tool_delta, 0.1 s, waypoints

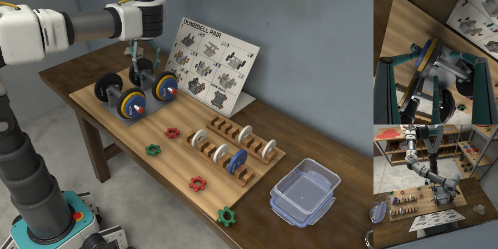R -191 675 1137, 0 100 0, 70 0 -71, 87, tips 0 -53 200, 42 24 200, -42 25 200. Base. Camera 797, 0 66 75, 100 0 0

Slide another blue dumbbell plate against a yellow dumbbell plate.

R500493500500500501497t500506500i500501500m500500500 B500500500
